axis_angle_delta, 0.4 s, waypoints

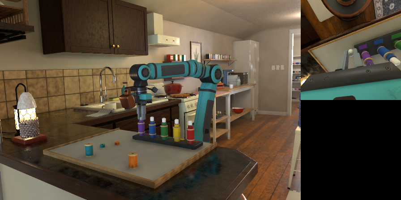R 426 74 104, 0 -1 -100, -26 96 -1, 16. Camera 1010 1173 337, -50 -86 -12, -86 51 -4

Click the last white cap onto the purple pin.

position: 3.5 5.7 4.9; rotation: 0.08 0.02 1.00 7.2; gripper: 0.0
